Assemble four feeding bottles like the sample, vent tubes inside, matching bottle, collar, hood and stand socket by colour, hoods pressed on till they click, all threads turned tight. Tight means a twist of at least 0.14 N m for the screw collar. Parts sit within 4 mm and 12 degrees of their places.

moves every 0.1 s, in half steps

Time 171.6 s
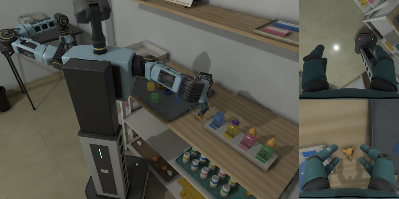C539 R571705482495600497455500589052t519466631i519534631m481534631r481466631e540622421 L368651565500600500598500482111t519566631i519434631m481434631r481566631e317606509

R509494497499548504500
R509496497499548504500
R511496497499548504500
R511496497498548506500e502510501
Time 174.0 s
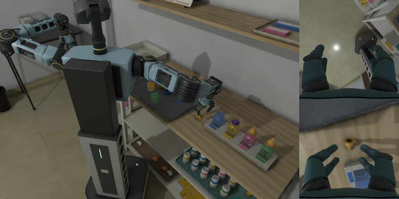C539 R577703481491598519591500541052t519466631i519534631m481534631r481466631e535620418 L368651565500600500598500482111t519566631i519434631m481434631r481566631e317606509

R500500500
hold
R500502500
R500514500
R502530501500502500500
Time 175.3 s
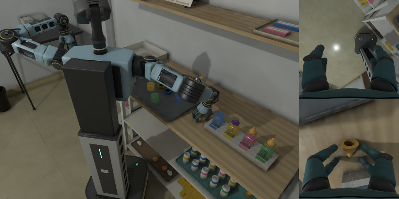C539 R577719481491598519591500541052t519466631i519534631m481534631r481466631e540624421 L368651565500600500598500482111t519566631i519434631m481434631r481566631e317606509

hold
Rt500512500i500488500m500488500r500512500
hold
Rt500512500i500488500m500488500r500512500
Rt500502500i500497500m500497500r500503500
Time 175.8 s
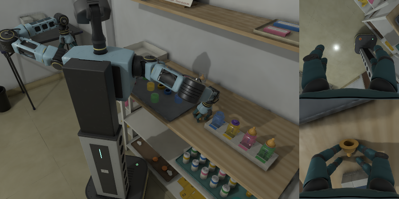C539 R577719481491598519591500541031t519477631i519524631m481524631r481476631e540624421 L368651565500600500598500482111t519566631i519434631m481434631r481566631e317606509

Rt500505499i500493498m500492498r500507498
Rt500507498i500490497m500491497r500509497
hold
Rt500507498i500490497m500494498r500507498
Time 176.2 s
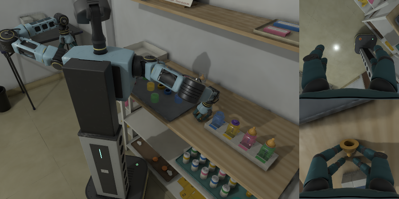C539 R577719481491598519591500541027t519479631i519522631m481515629r481484629e540624421 L368651565500600500598500482111t519566631i519434631m481434631r481566631e317606509

Ri500489497
Rr500502500
hold
hold
R500480500
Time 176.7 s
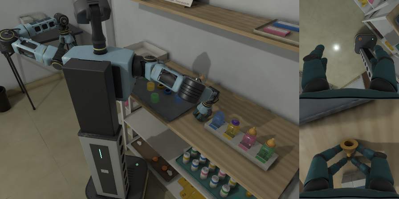C539 R577719481491598519591500541025t519480631i519521630m481513628r481488628e540624421 L368651565500600500598500482111t519566631i519434631m481434631r481566631e317606509

R500462500498498499500
R499454502493490496500
R499458502487482494500
R503466505482472490500e511482510
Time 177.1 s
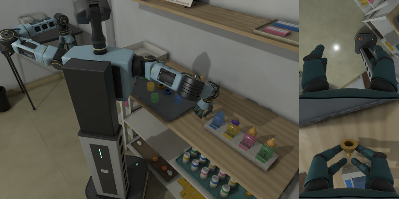C539 R577712481493599514589500546024t519480630i519520630m481513628r481488628e540620421 L368651565500600500598500482111t519566631i519434631m481434631r481566631e317606509

R504472508479468487500
R503476509476464484500
R503476509476464484500
R505476510476464482500
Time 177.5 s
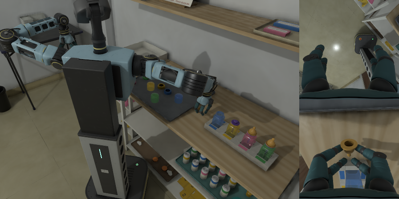C539 R578707482500600500577500564024t519480630i519520630m481513628r481488628e543617424 L368652565500600500598500482111t519566631i519434631m481434631r481566631e317606509

R507478511479464481500
R509480511482464479500
R510482514482464479500
R512484514482464477500
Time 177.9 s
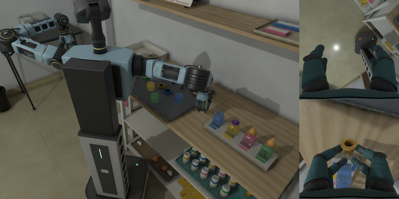C539 R580704484514598489561500579023t519480630i519520630m481513628r481488628e546614428 L368651565500600500598500482111t519566631i519434631m481434631r481566631e317606509

R512486514485464476500e512496514
R512490514485464476500
R512490514487464475500
R513494513487464475500
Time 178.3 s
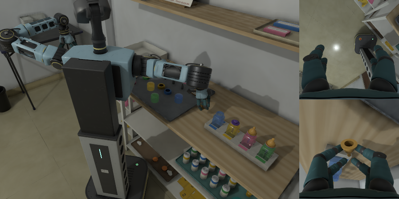C539 R583702487530594485543500590023t519480630i519520630m481513628r481488628e548613430 L368651565500600500598500482111t519566631i519434631m481434631r481566631e317606509

R515494513490464474500
R515496513490464472500
R515498513492464472500i500493498
R515500513495464471500
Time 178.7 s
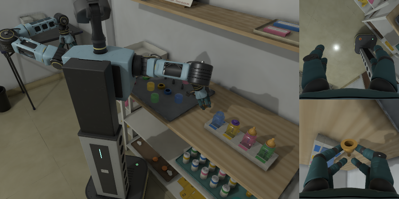C539 R586701489548587488523500597023t519480630i519520630m481513628r481488628e550611433 L368651565500600500598500482111t519566631i519434631m481434631r481566631e317606509

R515500513497464472500
R515502513497464472500
R517502514499464472500e500502500
R517504512500464473500
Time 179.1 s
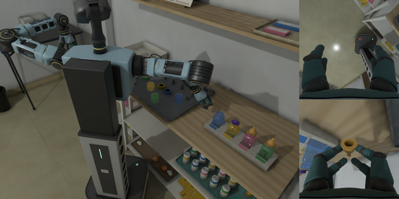C539 R589702492563577499501500600023t519480630i519520630m481513628r481488628e550611434 L368652565500600500598500482111t519566631i519434631m481434631r481566631e317606509

R517504512501464471500
R515504511503464472500
R515506511505464470500
R516508509507464473500
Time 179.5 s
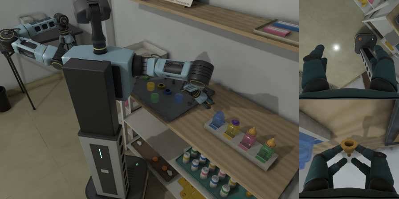C539 R592702495574565515480500598023t519480630i519520630m481513628r481488628e550611434 L368651565500600500598500482111t519566631i519434631m481434631r481566631e317606509

R518510510507464473500
R521516513508466475500
R524524518509470480500
R522534518507480485500
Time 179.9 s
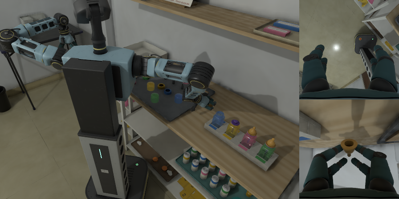C539 R596705498578553533462500592023t519480630i519520630m481513628r481488628e551614434 L368651565500600500598500482111t519566631i519434631m481434631r481566631e317606509

R516540516
R510538508
R503532503
R500522500t500507498i500491498m500498500r500501500
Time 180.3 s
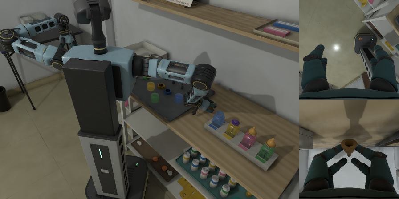C539 R598712499578551535459500591023t519480630i519520630m481513628r481488628e555619439 L368651566500600500598500482111t519566631i519434631m481434631r481566631e317606509

R499514497
hold
R501504498
hold
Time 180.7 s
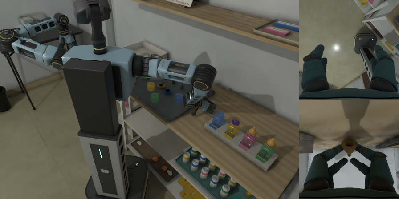C539 R598713499578551535459500591023t519481630i519520631m481511628r481489628e556620440 L368651565500600500598500482111t519566631i519434631m481434631r481566631e317606509

hold
R498498499
Rt500504499i500493498
Rt500501500i500498499
Rt500499500i500501500m500501500r500499500
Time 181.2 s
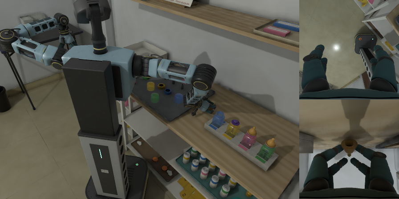C539 R598713499578551535459500591024t519481630i519521631m481511628r481489628e557620440 L368651565500600500598500482111t519566631i519434631m481434631r481566631e317606509

Rt500497500i500503500m500503500r500497500
Rt500495500i500505500m500506501r500494501
Rt500485500i500515500m500519502r500482502
Rt500488500i500511500m500519502r500482502
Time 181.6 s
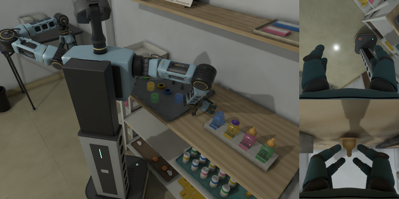C539 R598713499578551535459500591042t519471631i519529631m481521629r481479630e556620440 L368651565500600500598500482111t519566631i519434631m481434631r481566631e317606509

Rt500492500m500516502r500485502
Rr500491501
Rm500505501
R496498499
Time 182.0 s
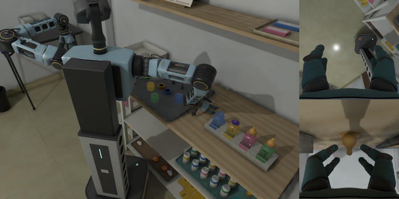C539 R598713499578551535459500591051t519467631i519534631m481533631r481467631e556620440 L368651565500600500598500482111t519566631i519434631m481434631r481566631e317606509

R483488493
R473476487
R475458488
R486446491497500501500
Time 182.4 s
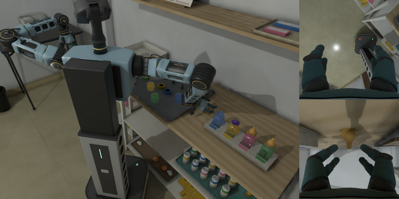C539 R594709498578552535459500591051t519467631i519534631m481534631r481467631e554617437 L368651565500600500598500482111t519566631i519434631m481434631r481566631e317606509

R497454497494500513500
R503470499488500525500
R504484501484500535500
R504488501483500539500
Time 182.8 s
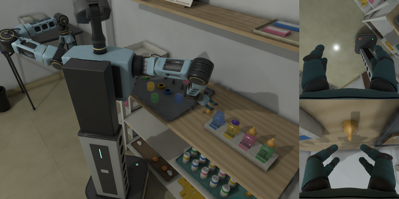C539 R594704497570565530460501591051t519467631i519534631m481534631r481467631e550609434 L368651565500600500598500482111t519566631i519434631m481434631r481566631e317606509

R504490501483500541500
R504490501483500541500
R504490501482500543500
R504490501482500543500
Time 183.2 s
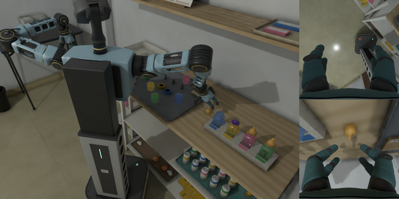C539 R595703497551583522459501591051t519467631i519534631m481534631r481467631e550598440 L368651565500600500598500482111t519566631i519434631m481434631r481566631e317606509

R502492501482500543500
R505492504483500541500e505424632
R506492506484502537500e505454601
R508492509485502533500
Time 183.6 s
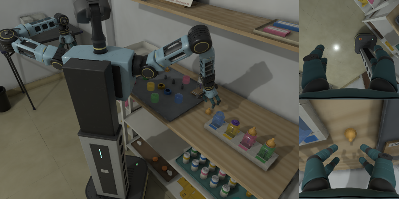C539 R596702498531594512460502591051t519467631i519534631m481534631r481467631e551585460 L368652566500600500598500482111t519566631i519434631m481434631r481566631e317606509

R504494506486500536500
R500496500485500539500
R502492501484500541500
R507482504486500537500
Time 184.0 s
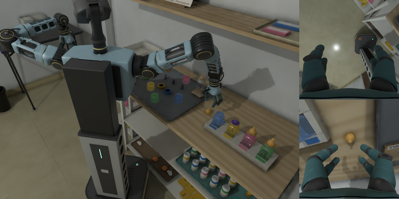C539 R596701498512599504460501592051t519467631i519534631m481534631r481467631e554591456 L368651565500600500598500482111t519566631i519434631m481434631r481566631e317606509

R511488510489498528500
R514506509
R511520506498500506500
R508518502
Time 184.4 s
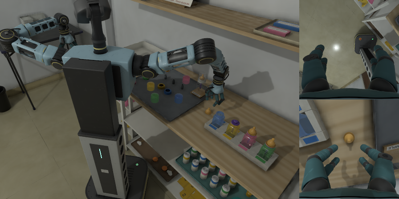C539 R598701500499600500459500591051t519467631i519534631m481534631r481467631e557597456 L368652566500600500598500482111t519566631i519434631m481434631r481566631e317606509

R503508499
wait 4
R499498497
hold
hold
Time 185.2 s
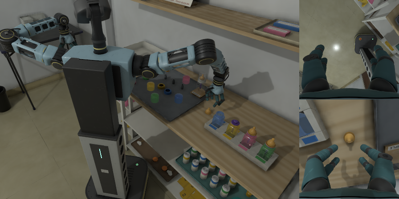C539 R599702499500600500459500591051t519467631i519534631m481534631r481467631e558598457 L368651566500600500598500482111t519566631i519434631m481434631r481566631e317606509

R489508494t500511500i500489500m500489500r500511500
R480516489t500503500i500495499m500495499r500505499
R473522487t500503500i500496500m500496500r500504500
R473520487t500504500i500495500m500495500r500505500
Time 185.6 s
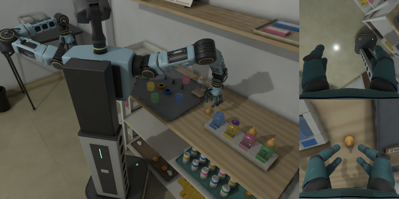C539 R596704498500600500459500591041t519471631i519528631m481528631r481472631e558598457 L368651566500600500598500482111t519566631i519434631m481434631r481566631e317606509

R482514490t500504500i500496500
Rt500504500i500496500m500495500
R497502497i500497500r500503500
Rt500505499i500492498m500492498r500508498
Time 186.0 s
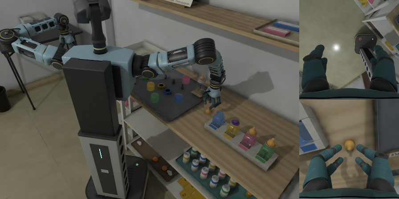C539 R594706497500600500459500591032t519476631i519524631m481523631r481477631e558598457 L368652565500600500598500482111t519566631i519434631m481434631r481566631e317606509

Rt500501500i500498500m500498500r500502500
R498500499t500499500i500501500m500501500r500499500
R498510499t500499501i500502501m500503501
R496524499
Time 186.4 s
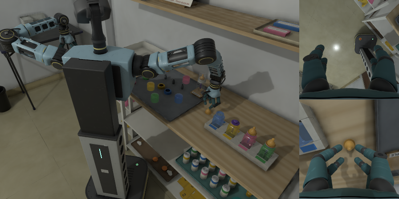C539 R594706497500600500459500591028t519477631i519522630m481521631r481479631e558598457 L368651565500600500598500482111t519566631i519434631m481434631r481566631e317606509

R496544499
R498556499
R499556497
R499546497
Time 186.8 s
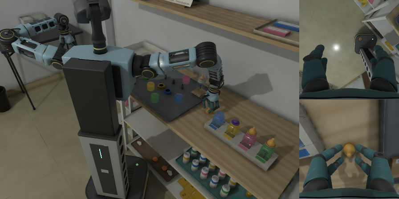C539 R594715497499600500459500591029t519477631i519522631m481522631r481478631e561603459 L368651566500600500598500482111t519566631i519434631m481434631r481566631e317606509

R499528497
R498516499
hold
hold
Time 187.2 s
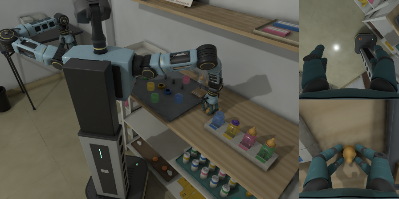C539 R594719497500600500459500591029t519477631i519522631m481522631r481478631e562606460 L368651566500600500598500482111t519566631i519434631m481434631r481566631e317606509

hold
Rt500505500i500495500m500495500r500504500
hold
Rt500505500m500495500
Rt500505500i500495500m500495500r500504500
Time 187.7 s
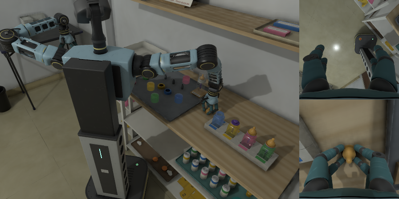C539 R594719497500600500459500591020t519482631i519518631m481518631r481481631e562606460 L368651566500600500598500482111t519566631i519434631m481434631r481566631e317606509

Rt500504500i500496500m500495500r500504500
Rt500503500i500496500r500504500
Rt500502499m500497499r500502499
Rt500505498i500494498m500493497r500506498
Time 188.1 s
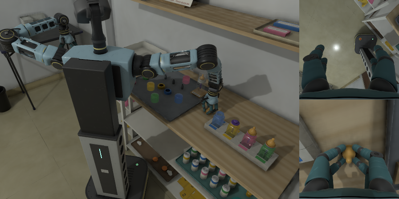C539 R594719497500600500459500591013t519485631i519515631m481515631r481484631e562606460 L368651566500600500598500482111t519566631i519434631m481434631r481566631e317606509

hold
Rt500504499i500496498m500495498r500504499
hold
hold
